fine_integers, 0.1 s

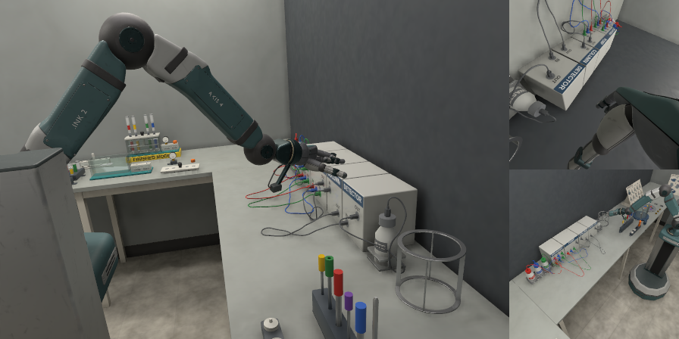R 250 -661 302, -32 -88 -34, 94 -35 0, 71, tips 15 -12 123, 15 105 124, 7 44 74. Base. Camera -584 -328 588, 95 -12 -30, -15 -99 -8
24976,-66104,30168,17607,12228,-12290,7121,1504,-1174,12315,1493,10540,12376,651,4353,7382,0,0,0

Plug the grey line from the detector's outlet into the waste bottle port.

done
